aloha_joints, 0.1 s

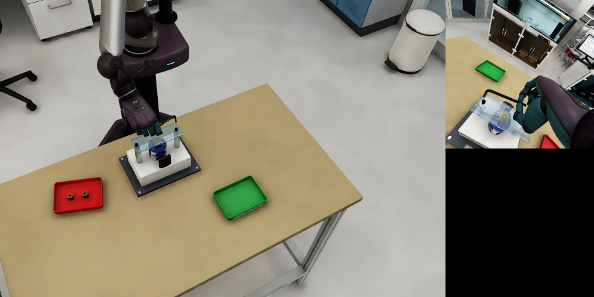R joints 34 15 8 109 56 36 -73, 528 -103 203, 9 20 -97, 99 12 12, 0, tips 18 38 105, 20 52 107, 7 45 63, -10 43 56, -22 42 51. Torso joints 671. Base. Camera 1347 -325 1255, -52 29 -80, 43 90 5
[0.590, 0.261, 0.132, 1.906, 0.982, 0.623, -1.268, 0.00, 0.018, 0.038, 0.105, 0.020, 0.052, 0.107, 0.007, 0.045, 0.063, -0.010, 0.043, 0.056, -0.022, 0.042, 0.051, 0.671, 0.000, 0.000, 0.000]

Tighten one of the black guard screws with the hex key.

[0.580, 0.227, 0.116, 1.879, 0.927, 0.664, -1.193, 0.00, 0.020, 0.048, 0.100, 0.021, 0.042, 0.100, 0.007, 0.045, 0.063, -0.010, 0.044, 0.056, -0.022, 0.042, 0.051, 0.671, 0.000, 0.000, 0.000]
